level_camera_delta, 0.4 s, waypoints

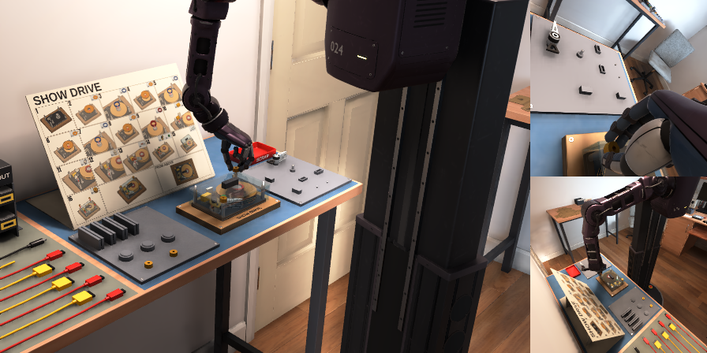R -31 678 1539, 1 100 -2, 99 0 10, 10, tips 11 26 104, 20 47 105, 5 49 105, -8 36 48, -18 35 44. Base. Camera 754, 2 41 91, 100 -6 0

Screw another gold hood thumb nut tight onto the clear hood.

R501501497499615501490t501511497i500497499m500495498r500499499l500500499 B500500500
